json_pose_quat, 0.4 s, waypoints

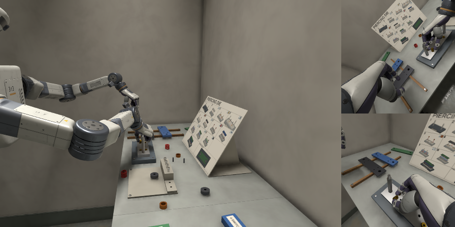R 605 138 837, -16 50 -85, 97 23 -5, 5, tips 15 33 124, 16 61 125, 6 44 74, -10 40 66, -22 39 60. L 593 359 943, 0 0 -100, -88 47 0, 11, tips 15 -28 124, 15 -66 125, 6 -43 74, -10 -40 66, -21 -39 59. Base. Camera 431 -903 1209, 30 93 -22, 95 -31 0
{"right": {"position": [0.605, 0.138, 0.837], "rotation": [0.225, -0.603, -0.751, -0.150], "gripper": 0.005, "thumb": [0.015, 0.033, 0.124], "index": [0.016, 0.061, 0.125], "middle": [0.006, 0.044, 0.074], "ring": [-0.010, 0.040, 0.066], "little": [-0.022, 0.039, 0.060]}, "left": {"position": [0.593, 0.359, 0.943], "rotation": [0.001, 0.513, -0.858, 0.000], "gripper": 0.011, "thumb": [0.015, -0.028, 0.124], "index": [0.015, -0.066, 0.125], "middle": [0.006, -0.043, 0.074], "ring": [-0.010, -0.040, 0.066], "little": [-0.021, -0.039, 0.059]}, "base": [0.000, 0.000, 0.000]}

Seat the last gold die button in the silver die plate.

{"right": {"position": [0.605, 0.138, 0.836], "rotation": [0.225, -0.603, -0.750, -0.150], "gripper": 0.000, "thumb": [0.015, 0.040, 0.122], "index": [0.017, 0.052, 0.123], "middle": [0.006, 0.044, 0.070], "ring": [-0.010, 0.040, 0.062], "little": [-0.020, 0.039, 0.055]}, "left": {"index": [0.015, -0.065, 0.125]}}
